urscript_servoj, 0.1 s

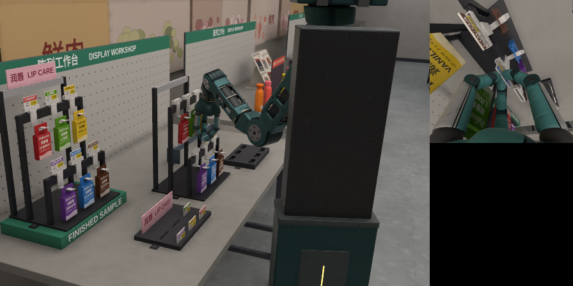R joints -43 27 97 -19 -84 -150, 468 326 193, 5 10 -99, -98 -18 -6, 1, tips 0 -7 151, 10 6 152, -6 4 152. Torso joints 803. Base. Camera -1119 249 700, 95 2 -32, 3 -100 3
servoj([-0.7578, 0.4728, 1.6937, -0.3279, -1.4647, -2.6195])
rq_move(254)
set_thumb([0.000, -0.007, 0.151])
set_index([0.010, 0.006, 0.152])
set_middle([-0.006, 0.004, 0.152])
set_torso([0.803])
set_base([0.000, 0.000, 0.0000])

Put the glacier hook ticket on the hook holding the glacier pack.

rq_move(250)
set_thumb([0.000, -0.014, 0.152])
set_index([0.012, 0.007, 0.152])
set_middle([-0.011, 0.007, 0.152])
set_base([0.000, 0.000, 0.0002])
